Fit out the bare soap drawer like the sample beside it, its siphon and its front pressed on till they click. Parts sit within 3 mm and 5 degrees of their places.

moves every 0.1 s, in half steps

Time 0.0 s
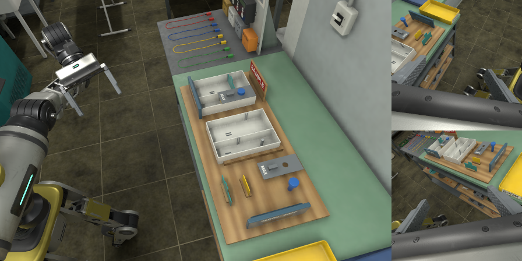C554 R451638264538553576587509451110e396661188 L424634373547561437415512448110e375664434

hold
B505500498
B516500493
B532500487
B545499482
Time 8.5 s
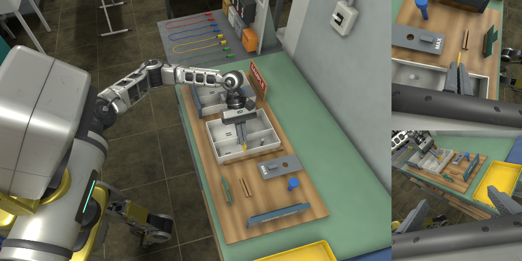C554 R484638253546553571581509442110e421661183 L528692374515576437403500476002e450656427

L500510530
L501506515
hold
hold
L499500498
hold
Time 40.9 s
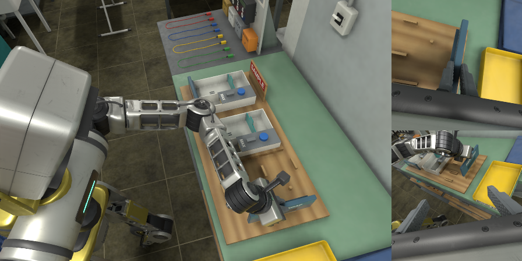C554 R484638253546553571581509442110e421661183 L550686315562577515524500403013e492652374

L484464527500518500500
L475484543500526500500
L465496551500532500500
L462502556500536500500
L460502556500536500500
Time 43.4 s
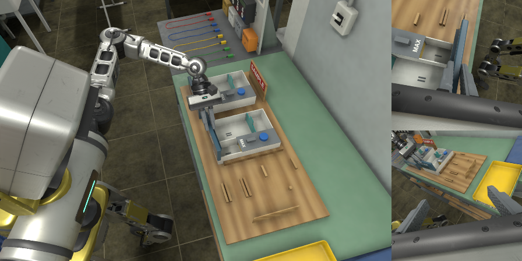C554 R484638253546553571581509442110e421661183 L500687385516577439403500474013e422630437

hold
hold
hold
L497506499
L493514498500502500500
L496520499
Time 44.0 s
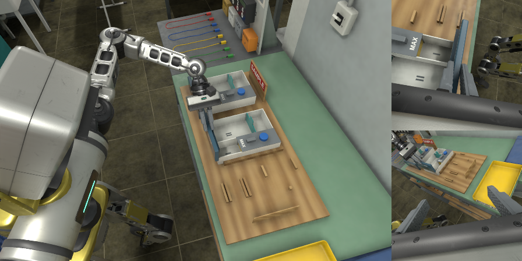C554 R484638253546553571581509442110e421661183 L498689385515577438403500476013e422630437

L500522500
L504522501
L504520501
L502520499
L500520500
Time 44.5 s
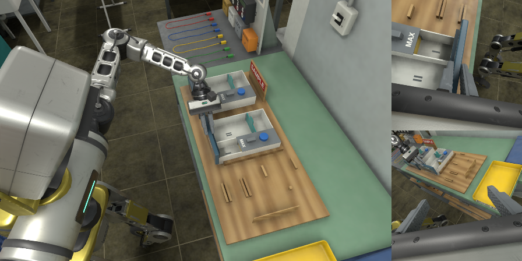C554 R484638253546553571581509442110e421661183 L499695385515577438403500477013e424631437

L500524500
L500530500
L500530500
L498526501
L500520500
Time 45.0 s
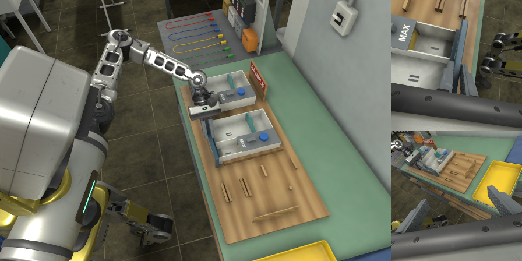C554 R484638253546553571581509442110e421661183 L499701385515577438403500477013e426632437

L498522501
L498524501
L498524501503500501500
L498518501
L498512501
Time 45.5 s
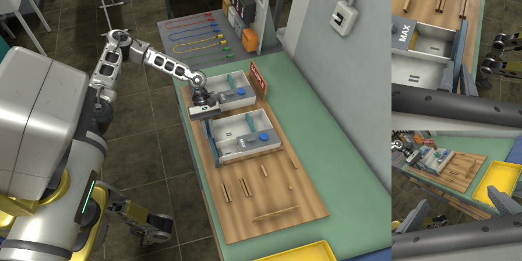C554 R484638253546553572581509442110e421662183 L499701385516577438403500476013e426632437

L498506501
L498500501
L498496501
L498494501
hold
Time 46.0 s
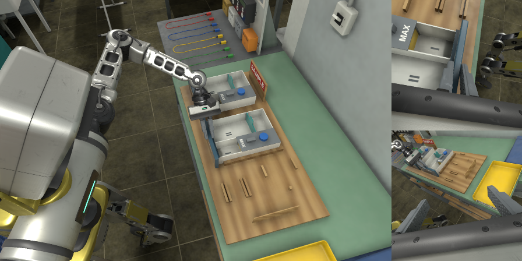C554 R484638253546553571581509442110e421661183 L499701385515577438403500476013e426632437

L501496502
hold
hold
L500500500
L500504500500500500516
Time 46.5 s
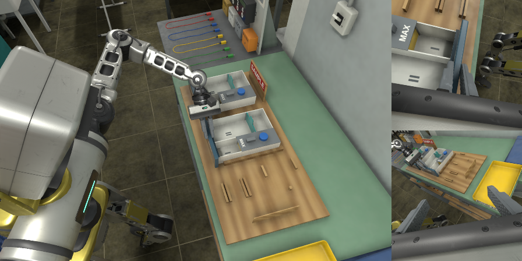C554 R484638253546553571581509442110e421661183 L499701385515577438403500477013e426632437

L500504500
hold
L500502500
L500500500500500500504
L501492502
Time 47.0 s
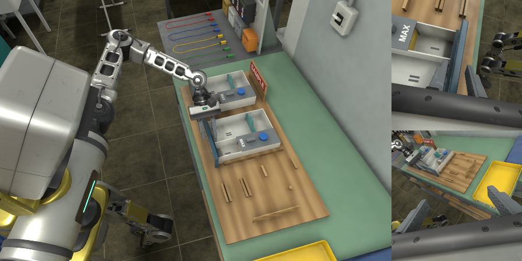C554 R484638253546553571581509442110e421661183 L499701385514577438403500477034e426632437

L499478503500500500512
L498458507
L500440513500500500518
L504426530497500499500e477496502
L509422550493500498524
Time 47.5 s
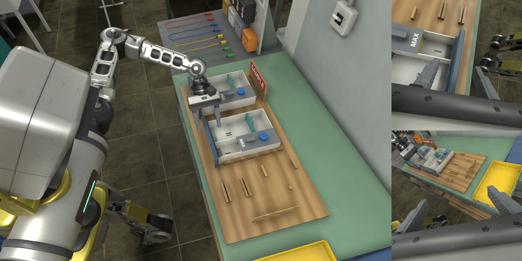C554 R484638253546553571581509442110e421661183 L499688389515577438403500477063e422630437

L512424566491500499500
L514432571491500499500
L514442565490500497503
L512454551493500498500
L508468535496500499500
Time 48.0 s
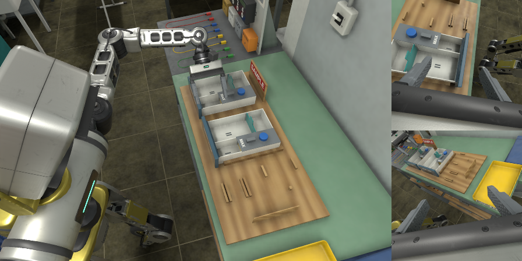C554 R484638253546553571581509442110e421661183 L503671406516571432403500476090e422630437

L507480521
L503492509
hold
hold
hold
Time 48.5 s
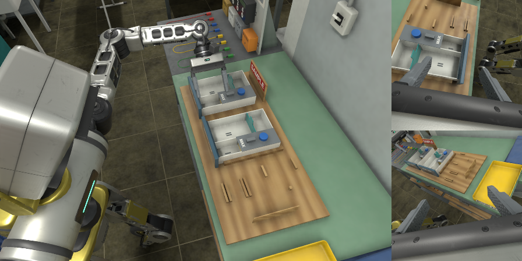C554 R484638253546553571581509442110e421661183 L503668409517571431403500476090e423631437

hold
hold
hold
hold
hold
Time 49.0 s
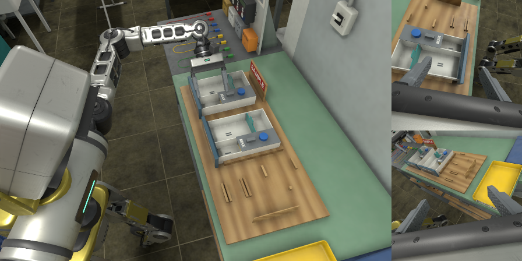C554 R484638253546553571581509442110e421661183 L503668409517571431403500476090e423631437

done
